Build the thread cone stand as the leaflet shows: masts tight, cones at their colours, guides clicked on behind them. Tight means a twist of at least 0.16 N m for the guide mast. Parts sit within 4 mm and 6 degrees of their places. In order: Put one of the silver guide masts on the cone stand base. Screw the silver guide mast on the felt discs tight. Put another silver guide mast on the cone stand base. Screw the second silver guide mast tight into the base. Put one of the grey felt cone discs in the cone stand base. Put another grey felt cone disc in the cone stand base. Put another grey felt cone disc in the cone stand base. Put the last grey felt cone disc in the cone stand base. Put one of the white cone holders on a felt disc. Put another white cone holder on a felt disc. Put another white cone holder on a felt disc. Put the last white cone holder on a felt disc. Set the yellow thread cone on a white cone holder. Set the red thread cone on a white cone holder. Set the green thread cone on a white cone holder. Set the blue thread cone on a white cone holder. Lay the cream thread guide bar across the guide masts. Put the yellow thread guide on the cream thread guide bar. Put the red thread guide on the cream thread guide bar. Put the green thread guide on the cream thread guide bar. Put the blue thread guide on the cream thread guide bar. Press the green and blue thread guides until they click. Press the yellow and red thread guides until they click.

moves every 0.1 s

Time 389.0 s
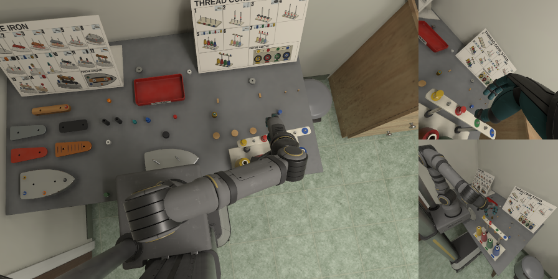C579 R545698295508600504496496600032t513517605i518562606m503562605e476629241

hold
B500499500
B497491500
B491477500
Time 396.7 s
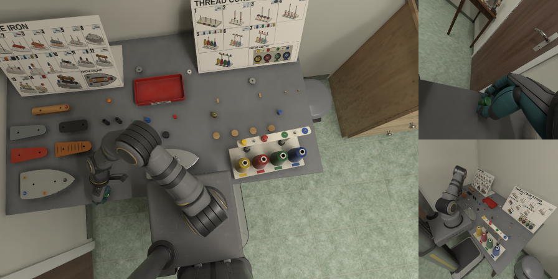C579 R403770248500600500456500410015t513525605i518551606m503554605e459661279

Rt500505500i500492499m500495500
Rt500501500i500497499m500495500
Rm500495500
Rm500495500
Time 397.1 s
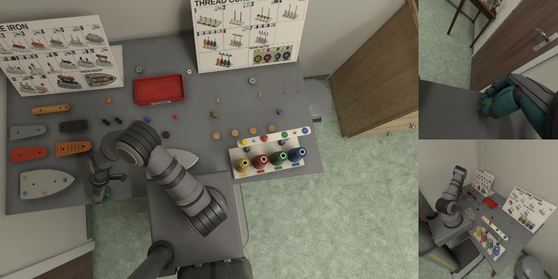C579 R403770248500600500456500410011t512525605i518549606m503549606e459661279

Rm500495500
R502499500t501506498i500497499m500499499
Rt501513496i499493497m500498498
Rt501516496i499491497m500498498
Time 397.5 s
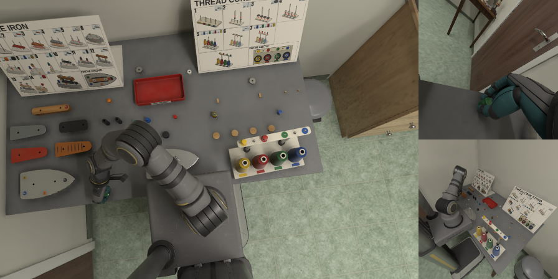C579 R404770248500600500456500410009t513526604i518548605m503548605e459661279

R501499500t501513496m501496498
hold
Rt501512496m501495498
Rt501513496i500491496
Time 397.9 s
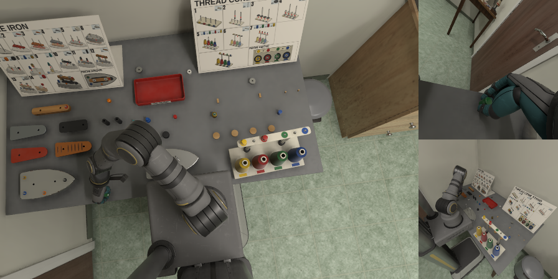C579 R404770248500600500456500410008t513527604i518548606m504548605e459661279

hold
R501497500t501514496
R501495500i499491497
R501493500m500494497
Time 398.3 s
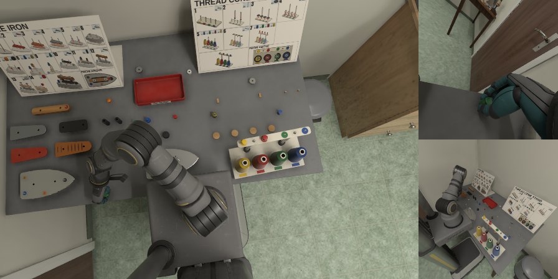C579 R404770248500600500456500410008t512527605i519547605m504548605e459661278

R501487501500502500500t502515495
R501479502500505500500i498490496
R503467505500510500500e516472487
R505455510500516500500e526462482
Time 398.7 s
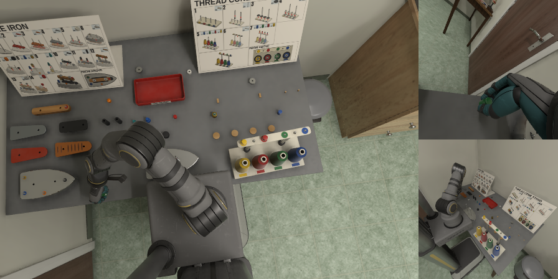C579 R404763248500600500450500413008t512527605i517547605m503548605e462656277

R508447517500520500500t502516495
R512446525500523500500t502517494i500489495m500494497
R517450532500524500500
R522455538499524500500i499489496
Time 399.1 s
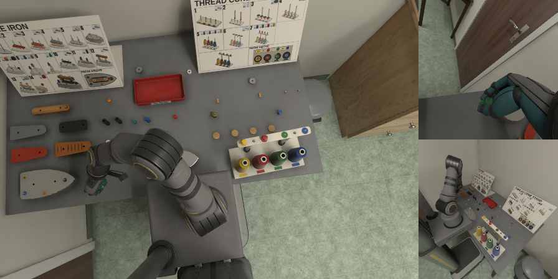C579 R407746256499600500430500429007t512528604i519546605m503548605e474642270

R528460542499524500500
R533464545499524499500
R539468547500524499500
R544472548500524499500
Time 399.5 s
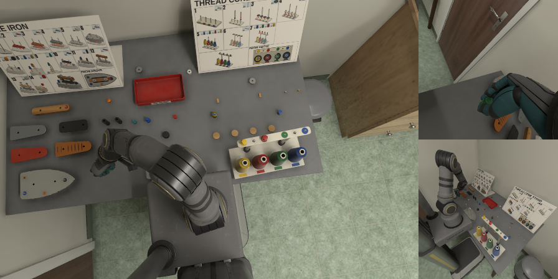C579 R417734271500600500414500450007t513528604i517547606m503548605e486634260

R549475547500524500500
R552478546500523500500
R556480543500522500500
R558482540500521500500
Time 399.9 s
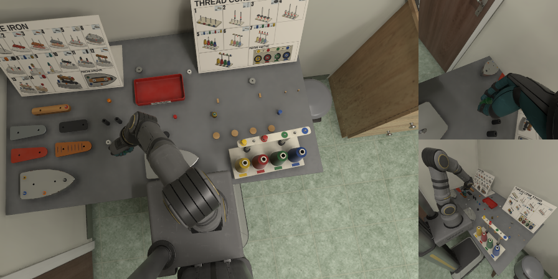C579 R434727285499600500404499473007t513528604i517547605m503548605e493630249

R561483537500521499500
R563484534500521499500
R565486531500520499500t501516495m501493497
R567487528500520499500
